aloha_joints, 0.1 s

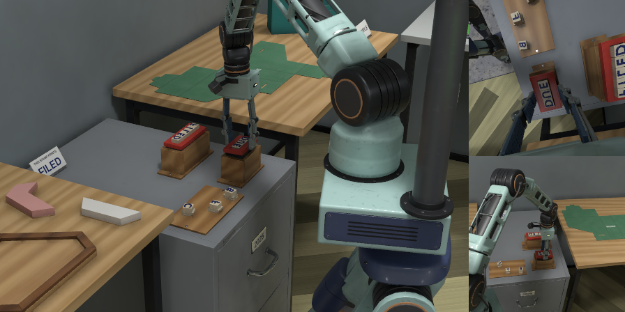R joints 45 56 -15 84 15 45 -138, 343 -458 813, -6 2 -100, 96 -29 -6, 52. Torso joints 379. Base. Camera 40 1317 1694, 16 -87 -46, -98 -18 0
[0.783, 0.971, -0.260, 1.474, 0.258, 0.780, -2.405, 0.38, 0.379, 0.000, 0.000, 0.000]

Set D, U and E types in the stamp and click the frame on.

[0.787, 0.956, -0.254, 1.504, 0.262, 0.747, -2.414, 0.32, 0.379, 0.000, 0.000, 0.000]
